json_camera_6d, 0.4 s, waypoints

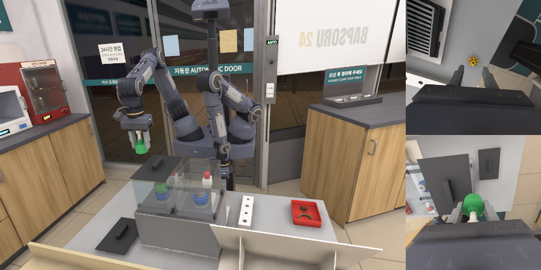R -240 40 868, 7 93 37, -96 -3 27, 47. L 107 260 1152, 7 93 36, -2 -36 93, 44. Base. Camera 1460, -7 -93 -37
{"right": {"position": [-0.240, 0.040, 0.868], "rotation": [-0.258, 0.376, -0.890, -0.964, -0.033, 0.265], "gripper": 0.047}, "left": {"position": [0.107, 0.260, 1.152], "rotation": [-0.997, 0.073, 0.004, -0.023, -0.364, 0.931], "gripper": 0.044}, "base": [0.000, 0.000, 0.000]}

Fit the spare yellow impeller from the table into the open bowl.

{"right": {"position": [-0.240, 0.039, 0.868], "rotation": [-0.258, 0.376, -0.890, -0.964, -0.034, 0.265], "gripper": 0.032}, "left": {"position": [0.111, 0.307, 1.170], "rotation": [-0.997, 0.072, 0.007, -0.020, -0.365, 0.931], "gripper": 0.044}, "base": [0.000, 0.000, 0.000]}
